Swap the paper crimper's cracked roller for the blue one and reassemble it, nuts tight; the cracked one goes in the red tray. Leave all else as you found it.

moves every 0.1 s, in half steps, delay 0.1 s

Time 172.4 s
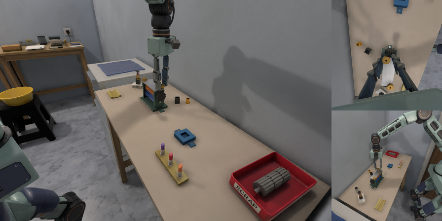C532 R498565408500600499448499415034e462458336

R500502500500390500500
R501502499500388500500
R500500500500390500500
R500500500500390500500
R500500500500392500500e527524481
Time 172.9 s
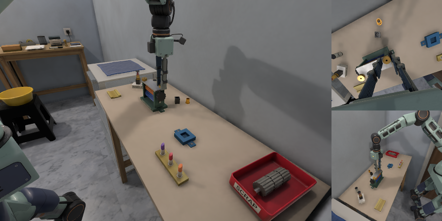C532 R498565408500600500548500412034e469463332

R501500501500428500500
R500500500500472500500
R499500501
hold
R501500499500502500475
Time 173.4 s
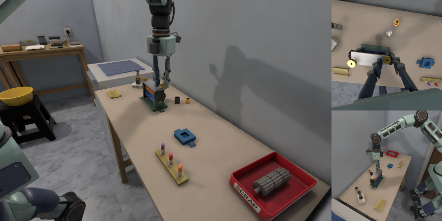C532 R498565408500600500581500441034e472466329

R500500500
hold
hold
hold
hold
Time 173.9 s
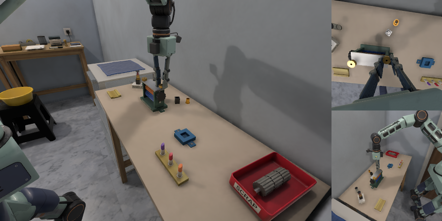C532 R498565408500600500580500440024e472466329

R500500500500502500500
R500500500500538500500
R500500500501582501500
R500500500500604500500
R500500500500606500500
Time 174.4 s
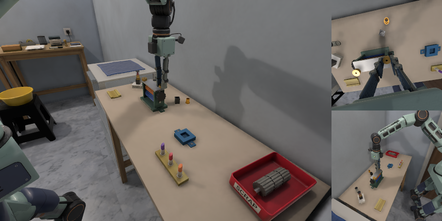C532 R498565408500600500542500409024e469463331

R500500500501586501500
R500500500500558500500
R500500500500540500500
R500500500500536500500
R500500500500536500500
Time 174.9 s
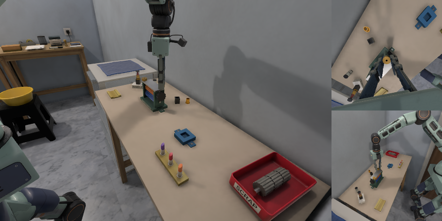C532 R498565408500600499486499401024e465460334

R500500500500538500500
R499500499500562500500
R499500499501590501500e484490509
R499500499500606500500
R499500499500610500500
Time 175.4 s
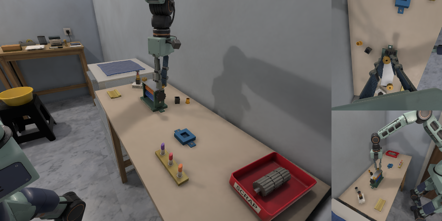C532 R498565408500600500434500425024e462459336

R499500499500610500500
R499500499500608500500
R499500499500586500500
R497500497500558500500
R496500499500540500500
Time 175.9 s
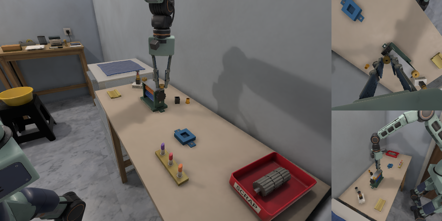C532 R499565408500600500400500507024e456456341

R496500499500536500500
R496500499500536500500
R496500499500538500500
R496500499500560500500
R496500499500590500500e488496511
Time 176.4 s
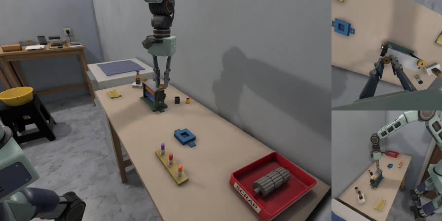C532 R499565408500600500414500551024e453455344

R496500499499606501500
R496500499499608501500
R496500499500610500500
R494500500499610501500
R494502500499610501500
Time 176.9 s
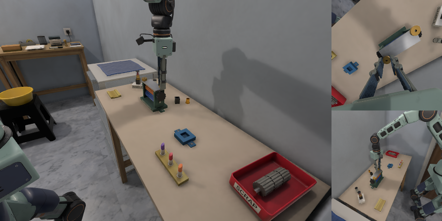C532 R499565408500600500489500599024e449454347

R494502500500610500500
R494502500501610501500
R494502500500610503500
R494502500499612501500
R494502500499610501500
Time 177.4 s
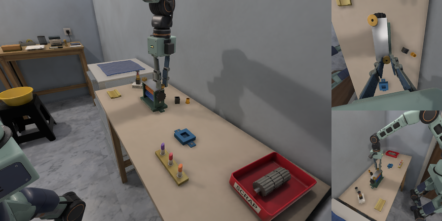C532 R499565408500600500587500550024e441454354

R494502500499610501500
R494502500499610501500
R494502500499610501500
R494502500499606501500
R494502500499574501500
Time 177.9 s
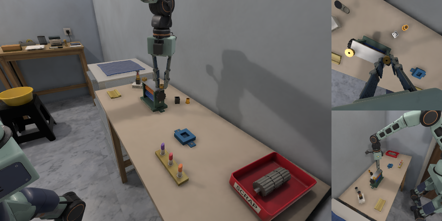C532 R499564408501600500587499451024e435456360

hold
hold
R496502502500500503500
hold
R496502502500498503510
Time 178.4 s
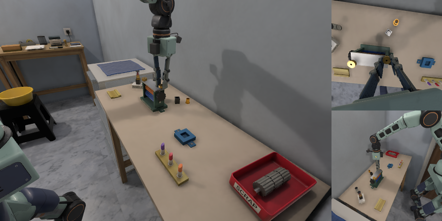C532 R499564408501600500580499440024e434456361

hold
hold
hold
R500500497500496500500
R499500499500462500500e511494488
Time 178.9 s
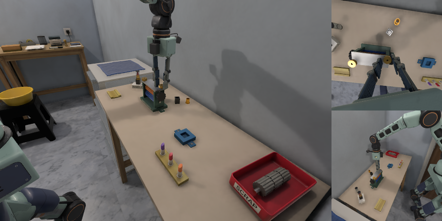C532 R498565408500600500581500441034e435456361

R500500500500418500500
R503500500500396500500
R500500500501390499500
R500498500501388499500
R500498500500390500500
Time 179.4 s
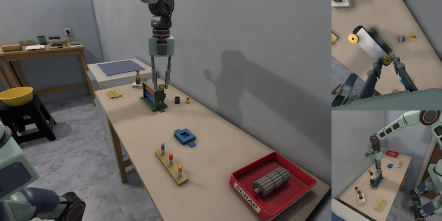C532 R498565408500600500596500528034e440454355

R501500501500388500500
R500500500501390501500
R499500499501390501500
R500500500500388500500
R501500501500390500500e527502479
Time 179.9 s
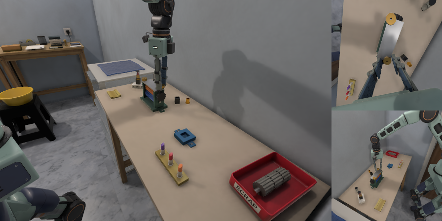C532 R498565408500600500533500594034e444454351

R500500500500390500500
R501500499500390500500
R500500500500390500500
R500500500500390500500
R500500500500390500500
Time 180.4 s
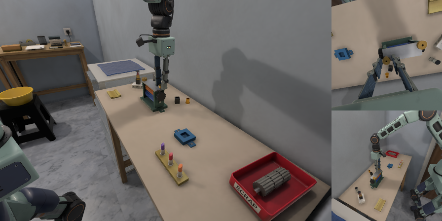C532 R498565408500600500435500576034e451454346

R500502500500390500500
R501502499500390500500
R501500499500390500500e528508477
R500498500500390500500
R500500500500388500500
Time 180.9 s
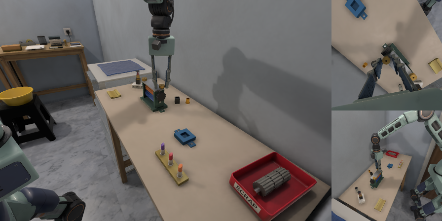C532 R498565408500600500402500482034e457456341

R500500500500390500500
R500500500500392500500
R500500500500390500500
R500500500500388500500
R500500500500390500500
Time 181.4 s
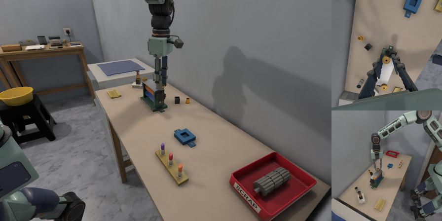C532 R498565408500600500467500405034e463459335

R501502501500390500500e530522478
R503502500500390500500
R501500499500390500500
R500500500500394500500
R499500501500428500500
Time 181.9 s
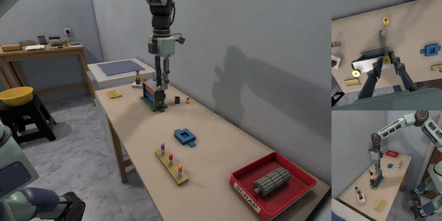C532 R498565408500600500566500425034e471464330

hold
R500500500500496500500
R500500500
R500500500500500500475
hold
hold
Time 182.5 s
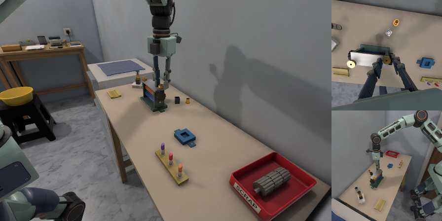C532 R498565408500600500581500441033e472466329

hold
hold
hold
R500500500500504500500
R500500500500538500500
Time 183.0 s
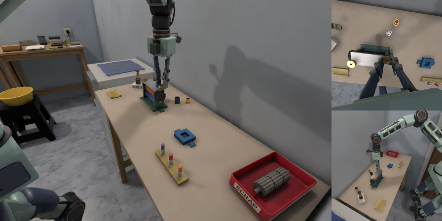C532 R498565408500600500581500441024e472466329

R500500500500582500500
R500500500500604500500
R500500500500610500500
R500500500500610500500e480486514
R500500500500610500500
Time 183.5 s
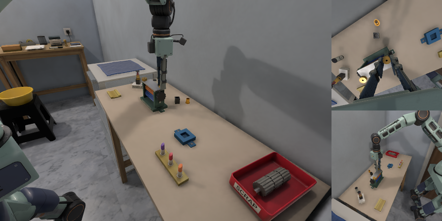C532 R498565408500600500521500402024e467462333

R499500499501610501500
R499500499500610500500
R499500499500610500500
R499500499500610500500
R499500499500610500500
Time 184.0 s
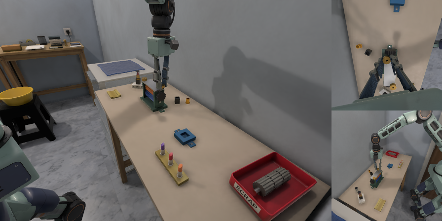C532 R498565408500600500426500433024e461458337

R499500499500612500500
R497500500500612500500
R496500499500610500500
R496500499500610500500
R496500499500610500500e481496515
